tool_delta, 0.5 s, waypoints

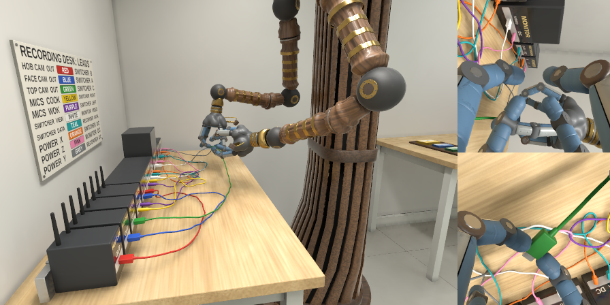R -94 323 1348, -15 98 -15, -84 -20 -51, 16, tips 0 -17 162, 116 0 177, 0 18 162, -122 0 175. L -60 255 1161, -84 16 51, -47 -69 -55, 38, tips 0 29 179, 29 0 179, 0 -28 179, -28 0 179. Base. Camera 436, -1 25 97, 100 3 0

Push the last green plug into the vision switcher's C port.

R525564479454524459485t500505497i501500499m500492495r494500495 L500500500500500500499t500500500i500500500m500500500r501500500 B500500500
